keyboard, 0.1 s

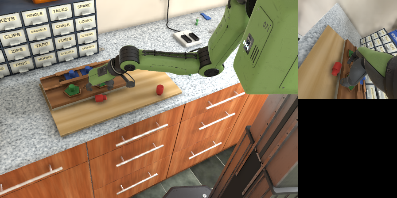R -134 746 773, -6 93 37, -98 1 -18, 38, tips 15 10 124, 15 83 125, 7 43 75, -10 40 66. Base. Camera 1722, 6 71 70, 100 -8 0

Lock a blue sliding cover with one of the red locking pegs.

> d2 f2 s5 q1
